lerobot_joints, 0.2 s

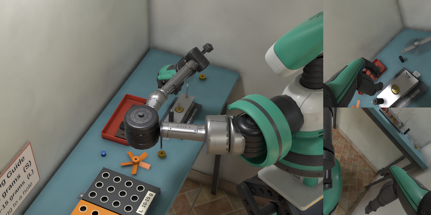R joints -41 43 3 136 43 -45 -24, 262 -200 693, 0 0 -100, 70 71 0, 96, tips 15 -12 123, 21 106 124, 4 106 125, -12 107 122, -28 104 102. L joints 97 55 -88 125 52 -91 90, 493 165 938, 1 0 -100, -94 -35 -1, 20, tips 15 -29 124, 24 -65 126, 7 -64 125, -10 -41 66, -21 -39 60. Torso joints 216. Base. Camera -554 938 2123, 59 -41 -70, -57 -82 0
{"right_j1.pos": -41.1, "right_j2.pos": 42.7, "right_j3.pos": 3.0, "right_j4.pos": 136.1, "right_j5.pos": 42.9, "right_j6.pos": -44.9, "right_j7.pos": -24.1, "right_grip.pos": 100, "right_thumb_x.pos": 15.0, "right_thumb_y.pos": -12.0, "right_thumb_z.pos": 123.1, "right_index_x.pos": 21.1, "right_index_y.pos": 105.7, "right_index_z.pos": 124.2, "right_middle_x.pos": 4.0, "right_middle_y.pos": 106.3, "right_middle_z.pos": 125.3, "right_ring_x.pos": -12.5, "right_ring_y.pos": 106.7, "right_ring_z.pos": 121.6, "right_little_x.pos": -28.1, "right_little_y.pos": 104.4, "right_little_z.pos": 102.2, "left_j1.pos": 97.3, "left_j2.pos": 54.8, "left_j3.pos": -87.8, "left_j4.pos": 125.0, "left_j5.pos": 52.0, "left_j6.pos": -90.8, "left_j7.pos": 89.9, "left_grip.pos": 21, "left_thumb_x.pos": 15.2, "left_thumb_y.pos": -29.3, "left_thumb_z.pos": 124.3, "left_index_x.pos": 24.0, "left_index_y.pos": -64.8, "left_index_z.pos": 125.5, "left_middle_x.pos": 6.6, "left_middle_y.pos": -64.0, "left_middle_z.pos": 125.5, "left_ring_x.pos": -10.2, "left_ring_y.pos": -40.8, "left_ring_z.pos": 65.6, "left_little_x.pos": -21.2, "left_little_y.pos": -38.8, "left_little_z.pos": 59.7, "t1.pos": 215.5, "forward.pos": 0.0, "left.pos": 0.0, "turn_left.pos": 0.0}

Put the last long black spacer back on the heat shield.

{"right_j1.pos": -41.2, "right_j2.pos": 42.8, "right_j3.pos": 3.2, "right_j4.pos": 136.3, "right_j5.pos": 43.0, "right_j6.pos": -45.0, "right_j7.pos": -24.1, "right_grip.pos": 100, "right_thumb_x.pos": 14.9, "right_thumb_y.pos": -12.0, "right_thumb_z.pos": 123.1, "right_index_x.pos": 21.1, "right_index_y.pos": 105.6, "right_index_z.pos": 124.2, "right_middle_x.pos": 3.9, "right_middle_y.pos": 106.3, "right_middle_z.pos": 125.3, "right_ring_x.pos": -12.6, "right_ring_y.pos": 106.7, "right_ring_z.pos": 121.6, "right_little_x.pos": -28.2, "right_little_y.pos": 104.3, "right_little_z.pos": 102.2, "left_j1.pos": 97.6, "left_j2.pos": 46.2, "left_j3.pos": -90.3, "left_j4.pos": 115.0, "left_j5.pos": 50.8, "left_j6.pos": -88.3, "left_j7.pos": 90.1, "left_grip.pos": 22, "left_thumb_x.pos": 15.3, "left_thumb_y.pos": -29.1, "left_thumb_z.pos": 124.3, "left_index_x.pos": 24.1, "left_index_y.pos": -64.0, "left_index_z.pos": 125.6, "left_middle_x.pos": 6.6, "left_middle_y.pos": -63.9, "left_middle_z.pos": 125.5, "left_ring_x.pos": -10.2, "left_ring_y.pos": -39.9, "left_ring_z.pos": 65.7, "left_little_x.pos": -20.6, "left_little_y.pos": -38.9, "left_little_z.pos": 60.0, "t1.pos": 214.6, "forward.pos": 0.0, "left.pos": -0.1, "turn_left.pos": 0.0}
